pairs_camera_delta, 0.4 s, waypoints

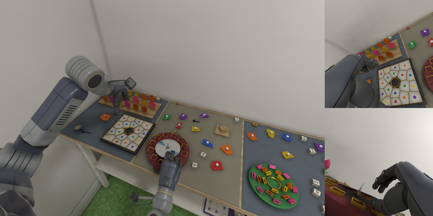R 33 214 666, 21 -25 95, 16 -94 -29, 15, tips 15 31 125, 23 61 126, 6 61 125, -10 41 64, -22 39 59. L -157 -2 598, 1 75 66, -14 65 -74, 96, tips 15 12 123, 21 -106 124, 4 -106 125, -13 -107 122, -28 -104 102. Base. Camera 1441, -1 -75 -66

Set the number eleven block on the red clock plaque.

R: position x=+10 y=-9 z=-20 rotation rx=-7.5 ry=-3.0 rz=-0.8 grip=-2 thumb thumb_x=+0 thumb_y=+2 thumb_z=+0 index index_x=+0 index_y=+0 index_z=+0 middle middle_x=+0 middle_y=+0 middle_z=+0 ring ring_x=+0 ring_y=-1 ring_z=+2 little little_x=+0 little_y=+0 little_z=+1 | L: position x=+0 y=+0 z=+0 | base forward=+0 left=+0 turn_left=+0.0
